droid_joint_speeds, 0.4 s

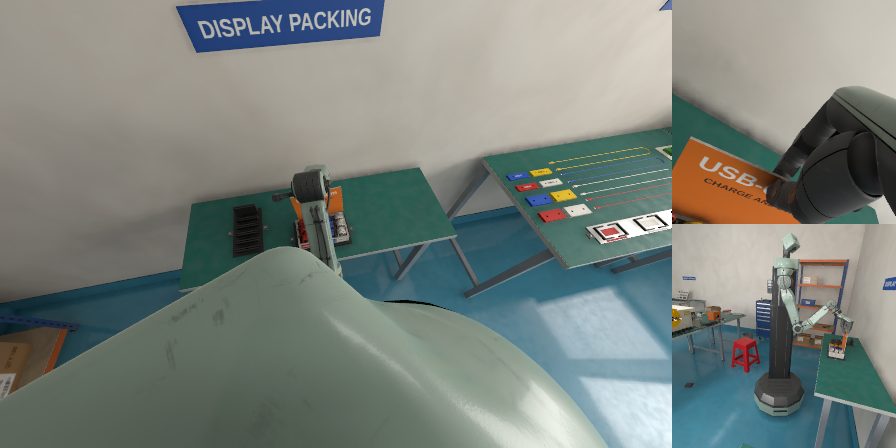R joints -71 15 123 -13 -95 6, 294 506 984, 14 7 -99, 54 83 13, 0, tips 20 49 148, 23 65 150, 8 54 76, -13 51 67. Torso joints 632. Base. Head 56 59. Camera 68 57 1597, 29 43 -85, 83 -56 0

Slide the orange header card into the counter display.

[0.00, -0.01, -0.03, 0.00, 0.04, 0.01, 1.00, 0.000, 0.000, 0.000, 0.000, 0.000, 0.000, 0.000, 0.000, 0.000, 0.000, 0.000, 0.000, 0.000, 0.000, 0.000, 0.000, 0.00, 0.00]
